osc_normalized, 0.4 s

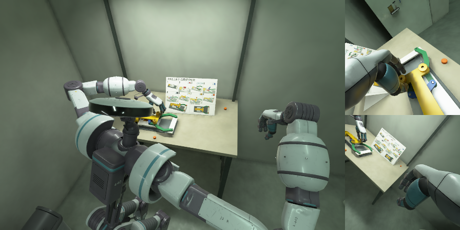R 528 -499 385, 0 0 -100, 81 59 0, 28, tips 22 33 153, 34 82 155, 9 82 154. L 597 268 103, 0 0 -100, -35 94 0, 33, tips 21 -31 153, 34 -85 154, 9 -85 154. Base. Camera -208 -526 1075, 58 46 -67, 58 -81 -6

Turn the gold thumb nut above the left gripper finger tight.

[0.000, 0.000, 0.000, 0.000, 0.000, 0.000, 0.52, 0.000, 0.000, 0.000, 0.000, 0.000, 0.000, 0.000, 0.000, 0.000, -0.022, -0.125, 0.007, 0.000, 0.000, 0.000, 0.61, 0.000, 0.000, 0.000, 0.000, 0.000, 0.000, 0.000, 0.000, 0.000, 0.000, 0.000, 0.000]
